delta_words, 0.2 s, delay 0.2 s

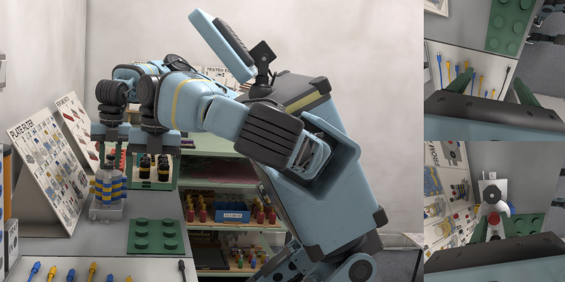R -266 341 1199, 0 100 1, 95 0 31, 31. L -109 298 928, 0 100 0, 99 0 14, 88. Base. Camera 484, 2 20 98, 100 -9 0

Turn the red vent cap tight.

R right 1 up 24 away 4 tipaway 0 L right 0 B500500500
